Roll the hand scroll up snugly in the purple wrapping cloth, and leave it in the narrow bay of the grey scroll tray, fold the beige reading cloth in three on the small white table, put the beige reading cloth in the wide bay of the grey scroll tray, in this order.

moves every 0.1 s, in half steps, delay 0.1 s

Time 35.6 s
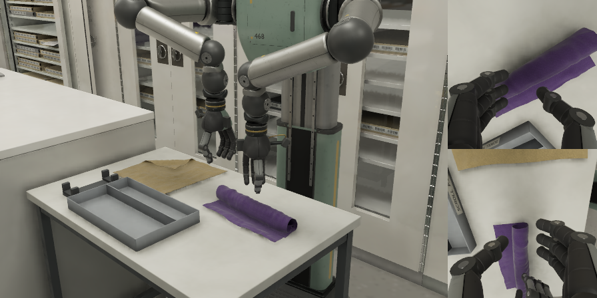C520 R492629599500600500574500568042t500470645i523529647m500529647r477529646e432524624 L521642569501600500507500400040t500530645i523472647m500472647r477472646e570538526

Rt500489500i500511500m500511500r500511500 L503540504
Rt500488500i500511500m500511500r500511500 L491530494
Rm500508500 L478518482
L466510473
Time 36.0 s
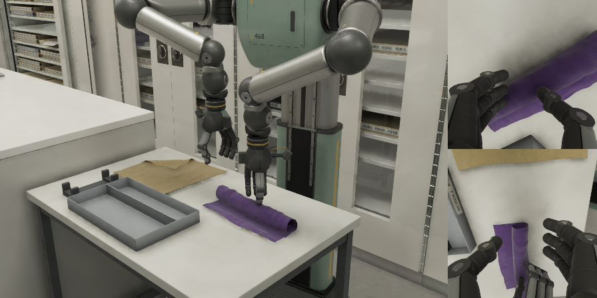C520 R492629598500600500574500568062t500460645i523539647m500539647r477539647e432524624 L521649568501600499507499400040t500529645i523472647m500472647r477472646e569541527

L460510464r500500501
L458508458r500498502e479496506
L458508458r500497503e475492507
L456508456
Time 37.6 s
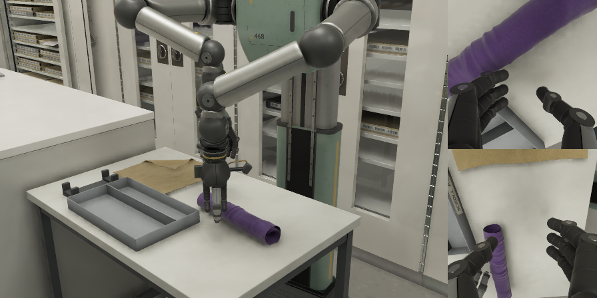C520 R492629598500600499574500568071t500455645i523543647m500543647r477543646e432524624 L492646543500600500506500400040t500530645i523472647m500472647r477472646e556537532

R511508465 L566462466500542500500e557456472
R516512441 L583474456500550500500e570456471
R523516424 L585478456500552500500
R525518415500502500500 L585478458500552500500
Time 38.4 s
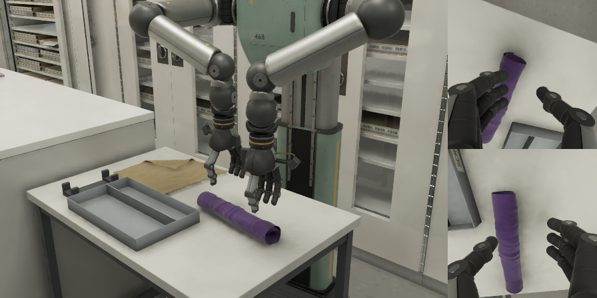C520 R499635572500600500574499567071t500455645i523543647m500543647r477543646e447529610 L523633526500600500443500418040t500530645i523472646m500472647r477472646e586521522

R518516421 L546488478500530500500e537482500
R514512440 L522494489500516498500
R510508461
R503504483
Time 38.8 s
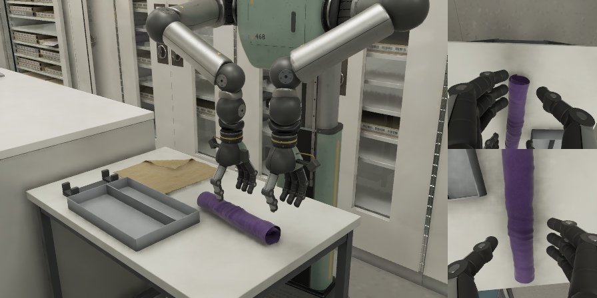C520 R503639555500600500575500566071t500455645i523543647m500543647r477543646e459533602 L533630520500600500425500433040t500530645i523472646m500472647r477472646e595517522

R500500498
hold
L501498504
hold
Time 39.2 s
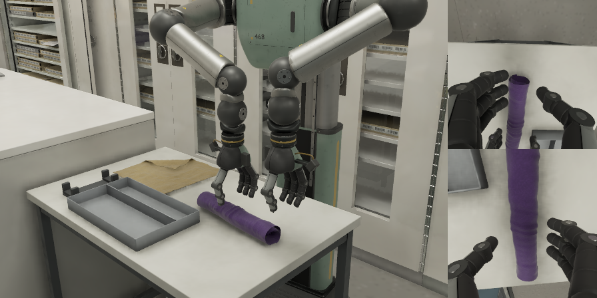C520 R503640552500600500575500566071t500455645i523543647m500543647r477543646e461533601 L533630520500600500425500433040t500530645i523472646m500472647r477472646e595517522

hold
R499518504
R499536504500502500500
R501544504500504500500
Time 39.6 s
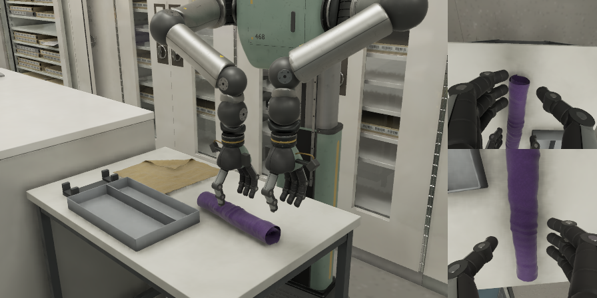C520 R504642552500600500575500566071t500455645i523543647m500543647r477543646e461534601 L533630520500600500425500433040t500530645i523472646m500472647r477472646e595517522

R501546504e516526497
R501544506
R501540504
R498536502
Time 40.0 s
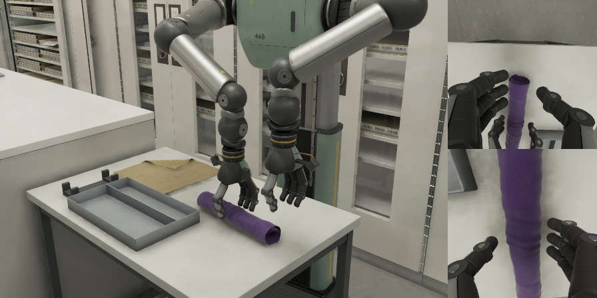C520 R504652552500600500576500565071t500455645i523543647m500543647r477543646e464540601 L533630520500600500425500433040t500530645i523472646m500472647r477472646e595517522

R500530502
R501518504
hold
hold
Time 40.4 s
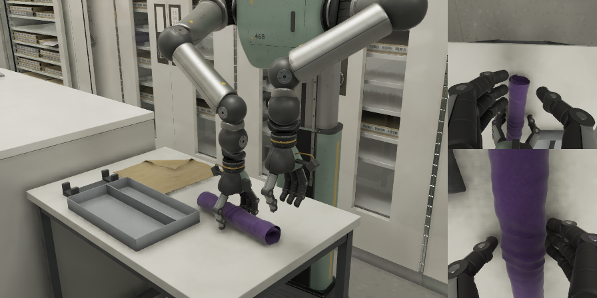C520 R504658553500600500576500565071t500455645i523544647m500544647r477543646e466545601 L533630520500600500425500433040t500530645i523472646m500472647r477472646e595517522

Rt500509500
Rt500513501
Rt500518499
Rt500520496
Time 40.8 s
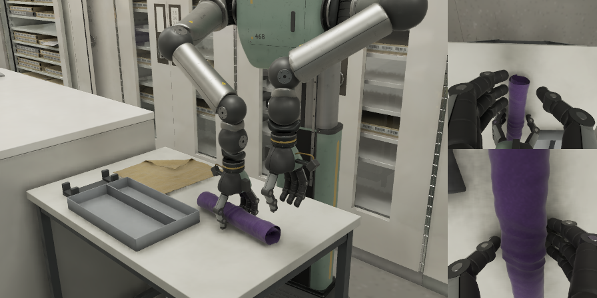C520 R504658552500600500576500565064t500462645i523544647m500544647r477543646e466545601 L533630520500600500425500433040t500530645i523472646m500472647r477472646e595517522

Rt500521494
Rt500520494
Rt500514497
Rt500511498
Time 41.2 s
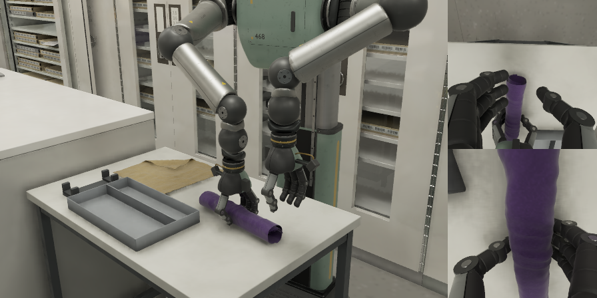C520 R504658552500600500576500565042t500484640i523544647m500544647r477543646e466545601 L533630520500600500425500433040t500530645i523472646m500472647r477472646e595517522

Rt500510499
Rt500510498
Rt500511497
Rt500511498
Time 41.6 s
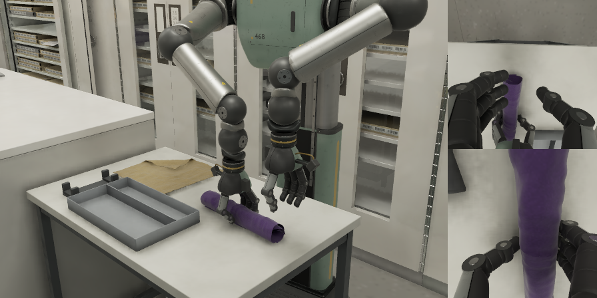C520 R504658552500600500576500565036t500491640i523546647m500546647r477546646e466545601 L533630520500600500425500433040t500530645i523472646m500472647r477472646e595517522

Rt500510499
Rt500509499
R500496502t500510498
Rt500513495
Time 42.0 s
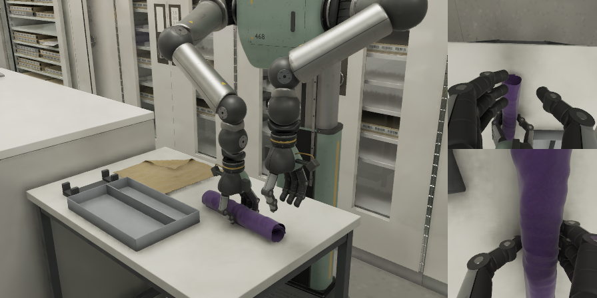C520 R504658552500600500576500565036t500494643i523548647m500548647r477548646e466545601 L533630520500600500425500433040t500530645i523472646m500472647r477472646e595517522

Rt500516492
R498490502t500518488
R498478502t500518487
R498462502t500518487
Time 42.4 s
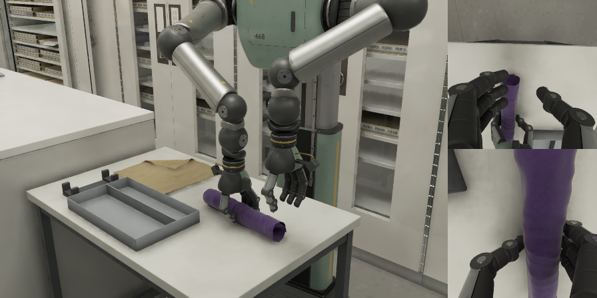C520 R504657552500600500576500565035t500498641i523551646m500551646r477550646e465544601 L533630520500600500425500433040t500530645i523472646m500472647r477472646e595517522

R499446504t500518486
R499430504t500517486
R495422503
R477428509498500502500
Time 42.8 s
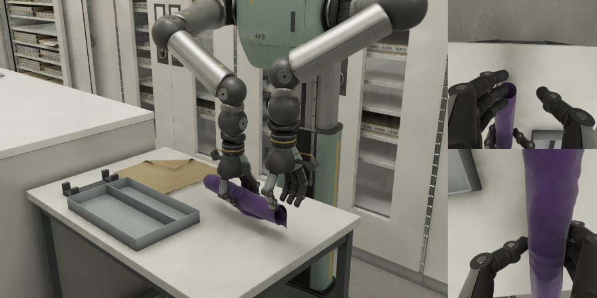C520 R503644552500600499576500565034t500502637i523554646m500553646r477553646e462537601 L533630520500600500425500433040t500530645i523472646m500472647r477472646e595517522

R451438519497498505500e456450524
R426460526495498505500e443460532
R408484530493498508500e439476539
R401498533491496508500e435486549
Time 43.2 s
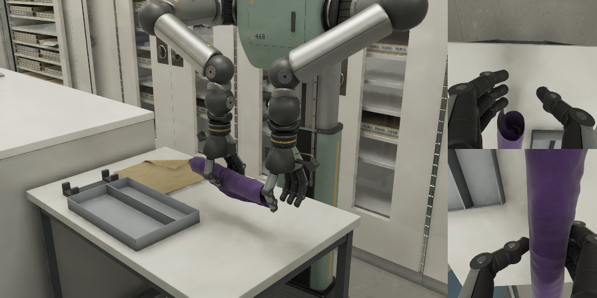C520 R491634556496600496575505566034t500503636i523554646m500554646r477554646e452527606 L533630520500600500425500433040t500530645i523472646m500472647r477472646e595517522

R400500531491496508500e441486549
R401502533492498510500e445488550
R399502534492498510500e445492557
R401502533491498508500e447492560
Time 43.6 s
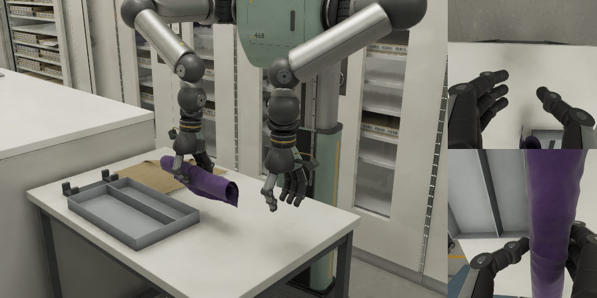C520 R469634563490599490573515567033t500503636i523554646m500554646r477554646e439524617 L533630520500600500425500433040t500530645i523472646m500472647r477472646e595517522

R399500534493498508500e453492559
R401500533492496510500e456492562
R404500530491496508500e460490564
R418500529493498508500
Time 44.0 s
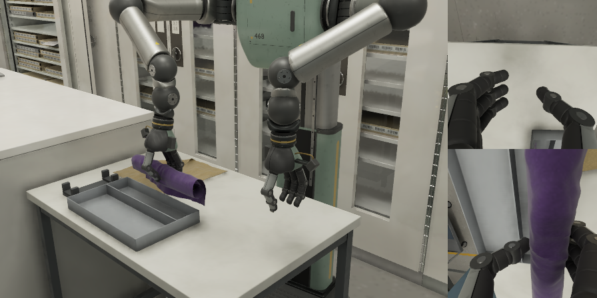C520 R444635570483597483570524568033t500503636i523554646m500554646r477554646e425521634 L533630520500600500425500433040t500530645i523472646m500472647r477472646e595517522

R439498519495500505500
R470498511496498503500
hold
R500498502
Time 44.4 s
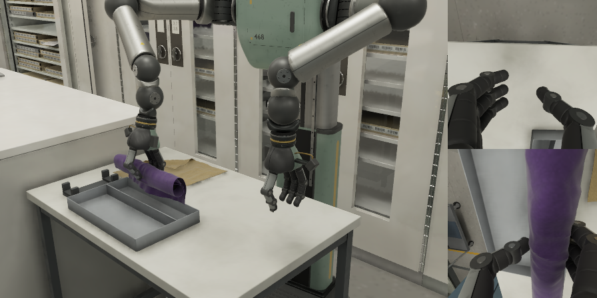C520 R435635573481596480568528568033t500503636i523554646m500554646r477554646e422521640 L533630520500600500425500433040t500530645i523472646m500472647r477472646e595517522

hold
hold
hold
hold
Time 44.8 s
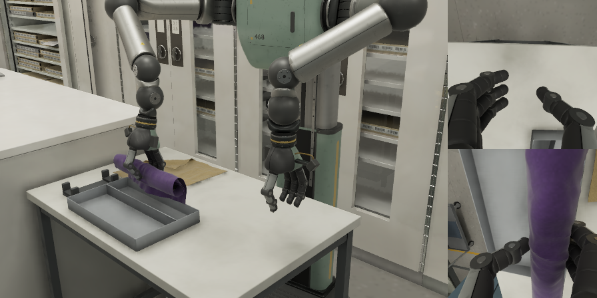C520 R435635573481596480568528568033t500503636i523554646m500554646r477554646e422521641 L533630520500600500425500433040t500530645i523472646m500472647r477472646e595517522

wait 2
R503512504e498524498
R505528505e496540501
R506536507e500536498
R505534503
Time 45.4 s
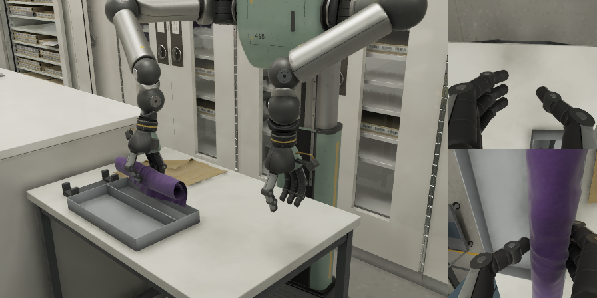C520 R436638573481596480568528568033t500503636i523554646m500554646r477554646e422525641 L533630520500600500425500433040t500530645i523472646m500472647r477472646e595517522

R502528502
R502526502
R500522500
R498524500
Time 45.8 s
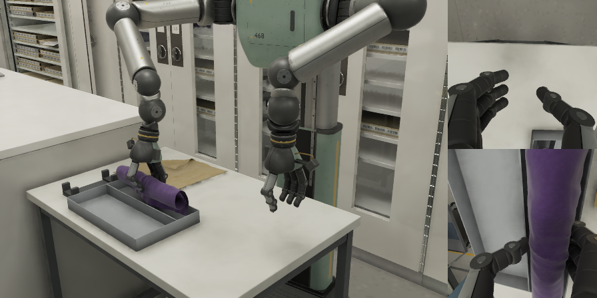C520 R436645573481596480568528568033t500503636i523554646m500554646r477554646e422530640 L533630520500600500425500433040t500530645i523472646m500472647r477472646e595517522

R498522500
R500518500
R500510502
hold
